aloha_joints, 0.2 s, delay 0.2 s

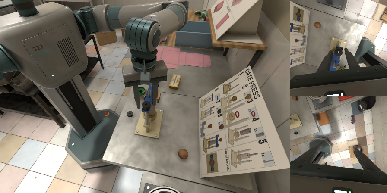R joints -13 132 30 105 -47 90 -149, 468 -393 1242, 0 0 -100, 0 -100 0, 128. L joints 98 23 -82 103 -80 99 -141, 561 57 1055, 0 0 -100, -66 -75 0, 48. Torso joints 679. Base. Camera 774 -206 1473, -42 51 -75, 80 61 -3
[1.714, 0.408, -1.430, 1.797, -1.403, 1.732, -2.456, 0.37, -0.219, 2.308, 0.527, 1.832, -0.824, 1.569, -2.597, 1.00, 0.679, 0.000, 0.000, 0.000]

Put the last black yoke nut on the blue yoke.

[1.752, 0.409, -1.408, 1.948, -1.334, 1.727, -2.135, 0.37, -0.219, 2.309, 0.527, 1.832, -0.824, 1.569, -2.597, 1.00, 0.678, 0.000, 0.000, 0.000]
